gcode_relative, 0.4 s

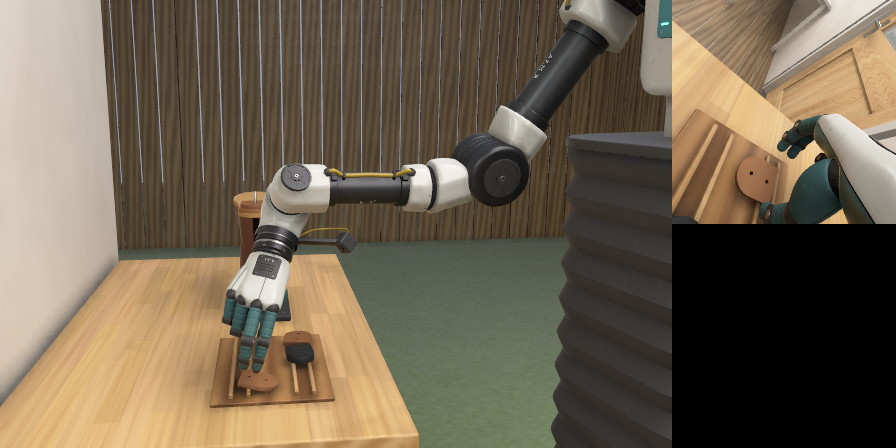R 550 -237 58, 24 -3 -97, 38 92 6, 59, tips 15 9 124, 24 83 125, 6 83 125, -10 40 66, -22 39 60. Base. Camera 731 650 420, -31 -93 -20, -95 32 0

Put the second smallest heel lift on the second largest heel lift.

G91 G1 X-0.3 Y0.5 Z-10.8 A-0.1 B0.8 C-0.2 S59.3
